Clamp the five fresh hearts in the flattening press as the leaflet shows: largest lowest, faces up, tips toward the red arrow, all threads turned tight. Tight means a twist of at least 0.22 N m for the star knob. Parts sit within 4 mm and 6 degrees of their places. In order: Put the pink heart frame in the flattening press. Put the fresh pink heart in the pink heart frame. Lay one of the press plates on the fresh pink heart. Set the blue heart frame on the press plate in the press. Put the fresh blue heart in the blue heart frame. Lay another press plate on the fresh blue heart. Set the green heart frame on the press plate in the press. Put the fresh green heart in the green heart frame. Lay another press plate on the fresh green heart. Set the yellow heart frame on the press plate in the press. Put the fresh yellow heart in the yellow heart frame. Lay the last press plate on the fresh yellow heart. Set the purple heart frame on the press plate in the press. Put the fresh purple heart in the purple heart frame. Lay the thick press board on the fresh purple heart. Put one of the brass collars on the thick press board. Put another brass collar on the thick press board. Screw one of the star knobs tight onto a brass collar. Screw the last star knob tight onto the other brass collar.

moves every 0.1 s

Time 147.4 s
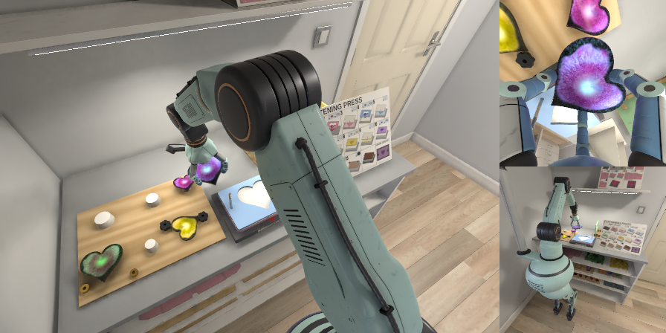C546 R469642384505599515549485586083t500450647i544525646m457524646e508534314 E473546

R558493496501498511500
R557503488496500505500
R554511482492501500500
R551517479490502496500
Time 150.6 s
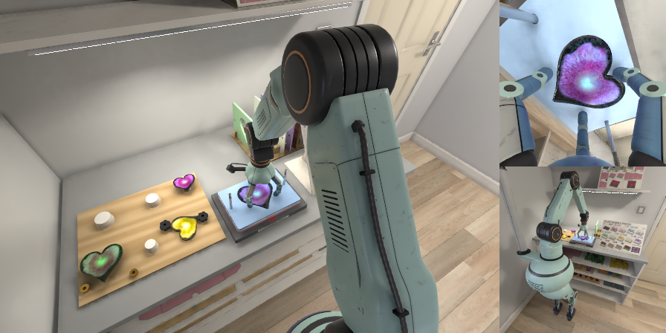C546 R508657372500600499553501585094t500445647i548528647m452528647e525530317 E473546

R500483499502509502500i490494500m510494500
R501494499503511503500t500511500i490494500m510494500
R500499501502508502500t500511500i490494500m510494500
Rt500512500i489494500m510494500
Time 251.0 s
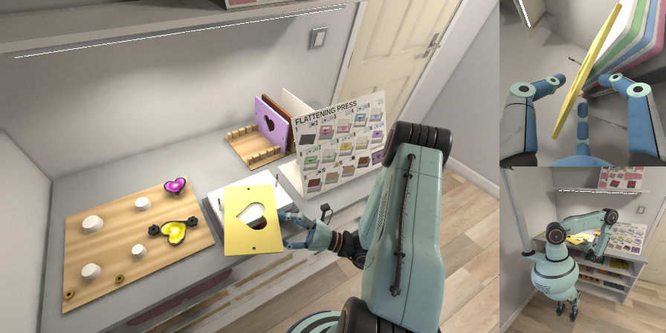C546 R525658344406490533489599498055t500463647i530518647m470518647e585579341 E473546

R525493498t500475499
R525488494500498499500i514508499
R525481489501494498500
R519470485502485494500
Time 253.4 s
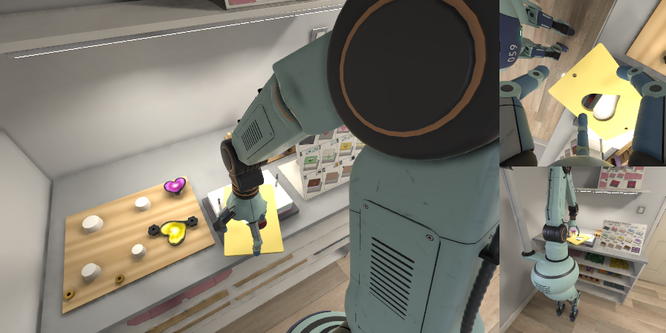C546 R498640327502599490459510591108t500438646i554531646m446531647e529512286 E473546

R482516507514487503500
R491509504508493502500
hold
hold
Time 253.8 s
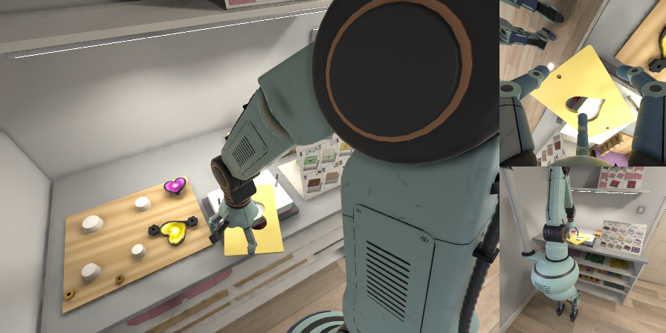C546 R494644328501600500451500587108t500438646i554531646m446531647e526512286 E473546

hold
hold
hold
R502510498
R503520496
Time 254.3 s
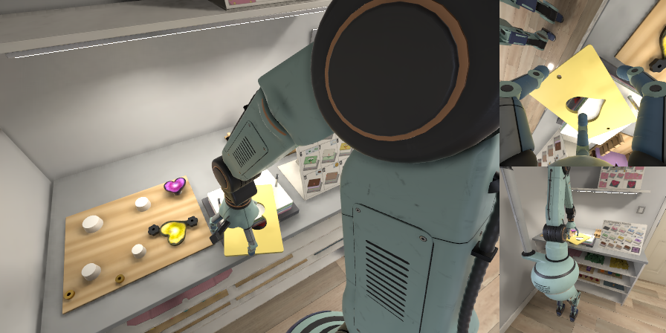C546 R495645328500600500451500587108t500438646i554531646m446531647e526513287 E473546

R502521496500499500500
R501516497
R501514498
R501513499
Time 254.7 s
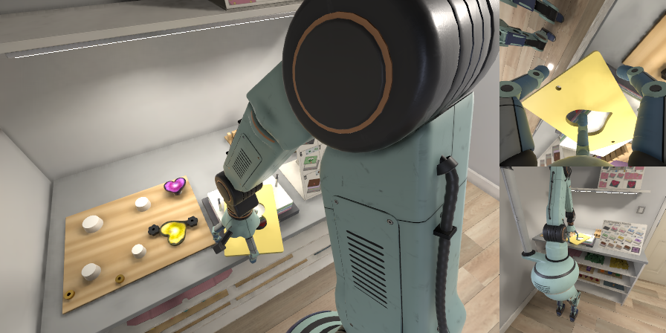C546 R495653327500600500450500587108t500438646i554531646m446531647e522515292 E473546

R500508501
hold
hold
hold
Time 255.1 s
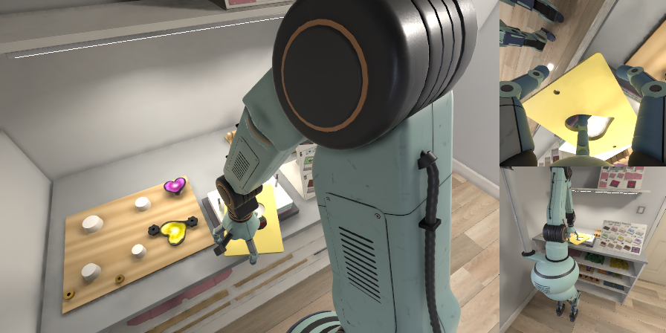C546 R495655327500600500450500587108t500438646i554531646m446531647e521516294 E473546

Rt500509500i495497500m504497500
hold
Rt500507500m504497500
Rt500501500i495497500m505498500
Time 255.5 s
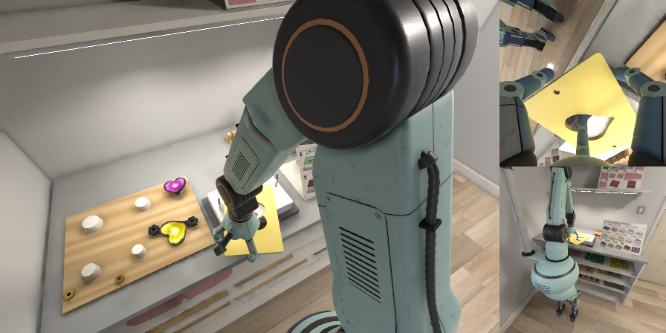C546 R495655327500600500450500587096t500446646i550529646m450528647e521516293 E473546

Rt500499500m505498500
Ri500500501m505498500
Rt500501500i501501500m500501500
Rt500503500m500501500
hold
Rt500503500
Rt500504500
Rt500504500
Rt500504500
Rt500505500i492496500m507495500
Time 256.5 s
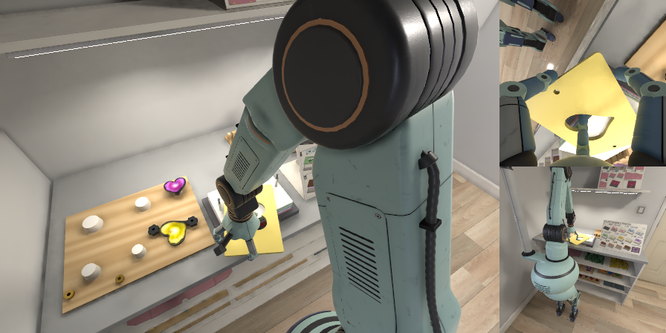C546 R495655327500600500450500587091t500451647i549529646m452528647e521516293 E473546

R500500500t500516498i477487498m522487498
Rt500527494i464479492m536479491
Rt500530492i461478490m539478489
hold
R500493500
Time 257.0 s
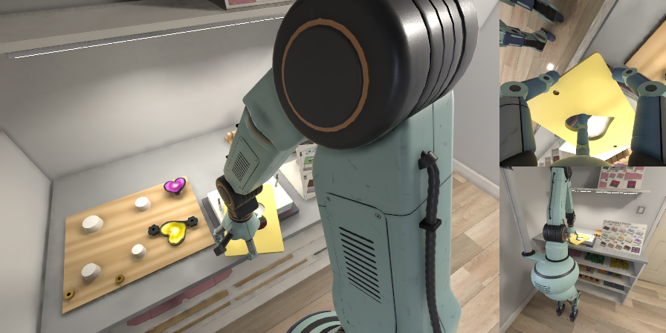C546 R495655327500600500451500587087t500453646i547527647m453527647e521516293 E473546

R500481500m539478488
R500471500m539477488
R500464500
R502465502500497500500
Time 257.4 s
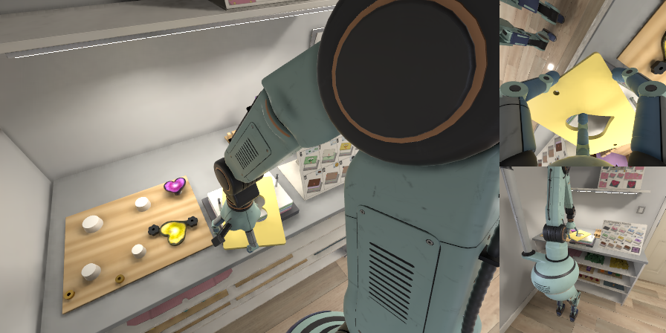C546 R495642327500600500450500587087t500454646i547527647m453527647e527512285 E473546

R505469507500491500500
R509479514501484500500
R512489520501478500500
R513497522501474499500
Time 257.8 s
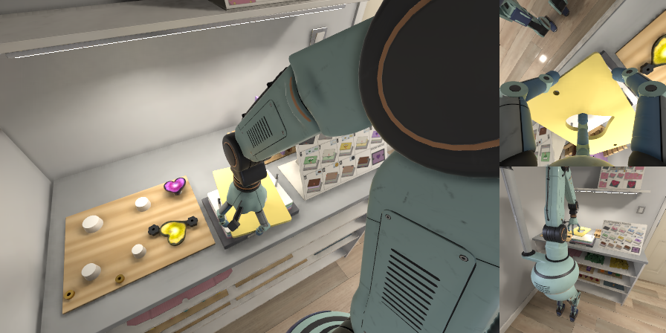C546 R499634332499600499432500573087t500454646i547527647m453527647e532510281 E473546

R514499521501472499500t500527493i462481490
R514499521501472499500
R513499520501472500500
R513499519502472500500
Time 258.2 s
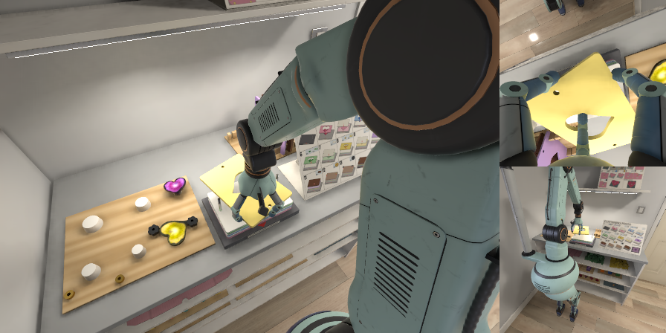C546 R506634343499600499406500533087t500454646i547527647m453527647e532511286 E473546

R513499520502472500500
R512499520501472499500
R512499520501472500500
R513499519501472500500
